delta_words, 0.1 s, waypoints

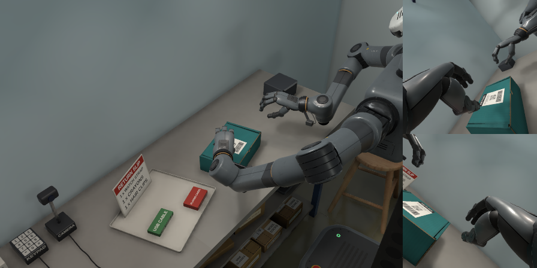R 221 1015 1343, -66 71 25, -67 -71 24, 28, tips 17 24 123, 26 69 124, 6 69 124, -15 69 121. L 54 989 1119, 2 74 67, -3 67 -74, 47, tips 17 -15 124, 26 -79 124, 6 -79 125, -15 -75 121. Camera 1165, -3 64 77, 100 4 0

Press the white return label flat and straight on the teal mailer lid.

R right 1 tipaway 0 close 1t501501501i500500500m500500500r500500500 L left 7 up 5 near 13 tipnear 1 ccw 1 open 41t500522500i502478501m500476500r497474500
